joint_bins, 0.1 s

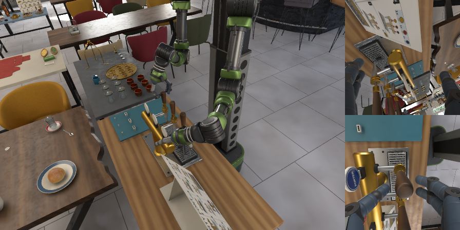R joints -40 6 120 -22 -98 -146, 421 21 310, -10 1 -100, -99 4 10, 44, tips 0 -31 145, 12 30 146, -12 30 147. L joints 34 22 83 65 -91 133, 584 360 293, 7 -54 -84, 83 -44 35, 126, tips 0 75 146, 12 -74 147, -12 -74 147. Torso joints 755. Base. Camera 893 893 1003, -39 -65 -66, -82 57 -8

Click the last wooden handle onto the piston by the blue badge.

129 129 135 127 119 125 91 128 128 128 128 128 128 128 128 128 128 128 128 128 128 128 255 128 128 128 128 128 128 128 128 128 128 128 128 128
